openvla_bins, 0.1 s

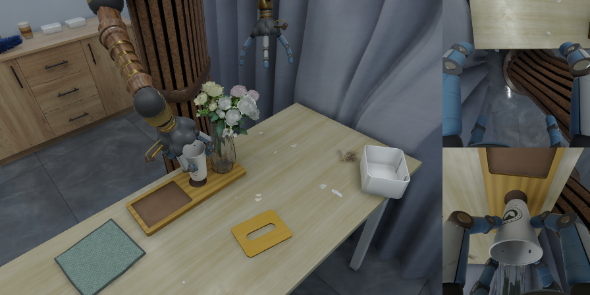R -91 24 1028, 35 50 79, -5 -83 55, 77, tips 0 -49 178, 48 0 178, 0 48 178, -48 0 179. L 201 -390 1377, 6 92 38, -13 38 -91, 195, tips 0 110 179, 110 0 179, 0 -110 179, -110 0 179. Base. Camera 806, -6 -77 -63

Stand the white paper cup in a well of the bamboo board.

128 133 131 124 127 133 97 128 128 128 128 128 128 128 128 128 128 128 128 128 128 128 128 128 128 255 128 128 128 128 128 128 128 128 128 128 128 128 128 128 128
